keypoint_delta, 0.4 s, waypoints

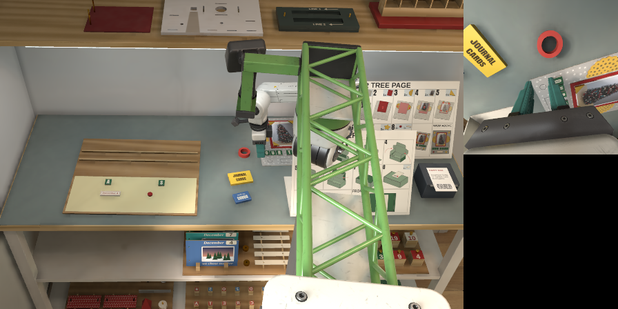R 156 1373 1451, 13 99 -1, 8 0 100, 31. Base. Camera 2225, 2 69 72, 100 -3 0

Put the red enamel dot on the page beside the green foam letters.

R394498448464502500506502487 B500500500
